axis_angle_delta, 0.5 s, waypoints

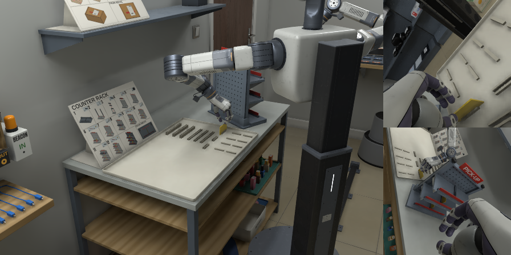R 426 -302 411, 20 -2 -98, 17 99 1, 13, tips 15 32 124, 23 61 125, 6 61 125, -10 40 66, -22 39 59. L 403 200 73, 16 -21 -97, 79 61 0, 16, tips 15 -31 124, 24 -63 126, 6 -63 125, -10 -40 66, -22 -39 60. Base. Camera -1132 999 791, 85 -34 -40, -38 -92 -2

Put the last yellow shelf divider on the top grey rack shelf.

right position: 0.0 0.0 0.0; gripper: 1.3; thumb: 0.0 0.0 0.0; index: 0.0 0.0 0.0; middle: 0.0 0.0 0.0; ring: 0.0 0.0 -0.1; little: 0.0 0.0 0.0
left position: 0.0 0.0 -2.9; thumb: 0.1 0.1 0.0; index: 0.0 0.0 -0.1; middle: 0.0 0.0 0.0; ring: 0.0 0.0 0.0; little: 0.0 0.0 0.0
base: 0.0 0.0 0.0
